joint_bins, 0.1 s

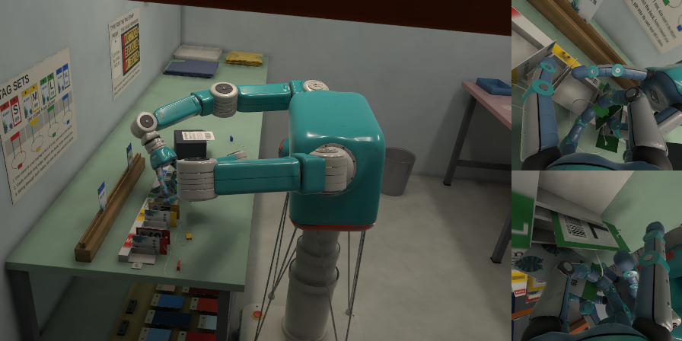R joints 97 9 -87 36 -36 91 57, 462 70 66, -58 39 -72, -75 11 66, 0, tips 0 -5 110, 85 0 118, 0 6 110, -76 0 122. L joints 89 40 -94 132 -160 98 113, 472 95 70, 87 -3 -49, 49 -4 87, 9, tips 0 11 111, 76 0 122, 0 -12 111, -76 0 122. Torso joints 315. Base. Camera 227 1302 788, 0 -89 -46, -100 -5 8

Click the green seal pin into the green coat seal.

128 127 128 127 128 128 128 0 128 128 128 128 128 128 128 128 128 128 128 128 129 127 127 128 129 128 129 0 128 128 128 128 128 128 128 128 128 128 128 128 128 128 128 128
